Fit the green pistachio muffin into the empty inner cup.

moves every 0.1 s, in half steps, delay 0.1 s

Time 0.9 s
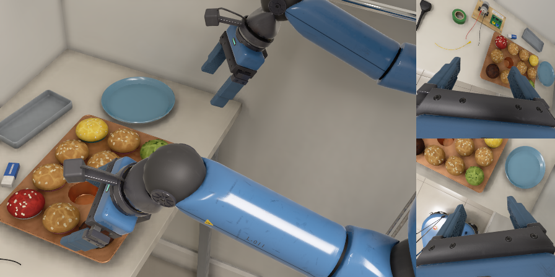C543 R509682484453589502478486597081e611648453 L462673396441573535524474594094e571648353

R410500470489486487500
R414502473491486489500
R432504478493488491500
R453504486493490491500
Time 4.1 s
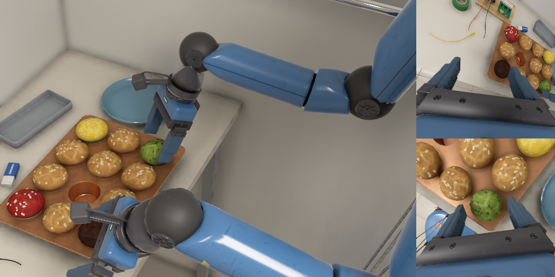C543 R484716476466593487464500593081e581664462 L462692396441573535524474594094e571668353

R498520500
R500512500
R500504500500500500497
hold
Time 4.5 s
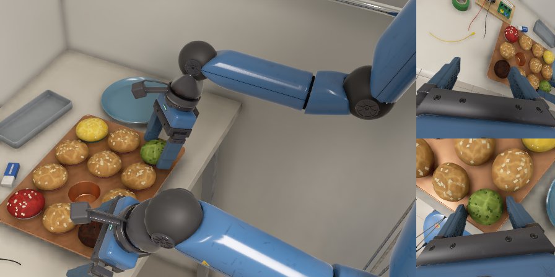C543 R484720477466593487464500593075e581663462 L462692396441573535524474594094e571668353

R500498500500500500497
hold
R500500500500500500497
hold
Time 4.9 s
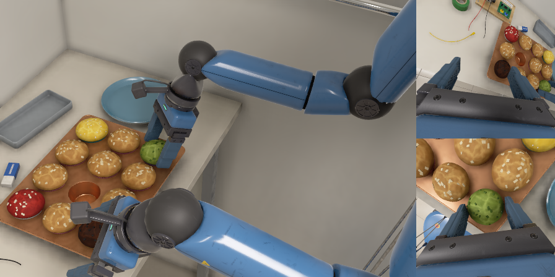C543 R484720476466593487464500593070e581663462 L462692396441573535524474594094e571668353

R502500500500500500497
hold
R500500500500500500497
hold
